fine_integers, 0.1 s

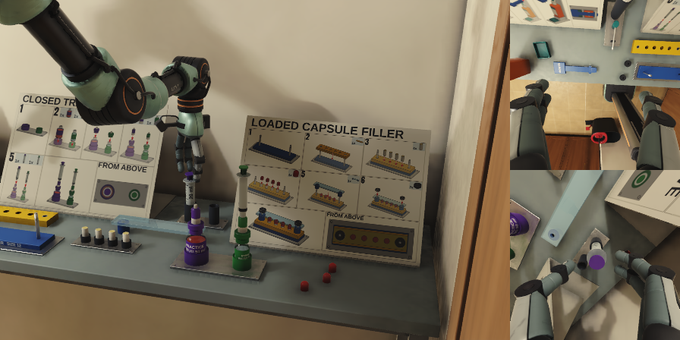R 587 -337 136, -1 0 -100, 78 63 0, 57, tips 0 -38 145, 12 36 146, -12 36 146. L 412 362 315, 0 0 -100, 0 -100 0, 126, tips 0 75 145, 12 -74 147, -12 -74 147. Base. Camera -644 -766 604, 92 20 -34, 23 -97 2
58718,-33658,13596,-13503,-28295,-14,5710,0,-3794,14510,1151,3637,14630,-1152,3613,14609,41185,36171,31548,-31415,1,25,12610,0,7514,14544,1152,-7409,14653,-1152,-7409,14653,0,0,0

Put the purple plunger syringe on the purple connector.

58601,-33705,13581,-13557,-28306,-14,5766,0,-3820,14512,1151,3671,14634,-1151,3648,14613,41130,36174,31565,-31426,-2,18,12610,0,7516,14544,1152,-7410,14652,-1151,-7410,14652,-6,5,3
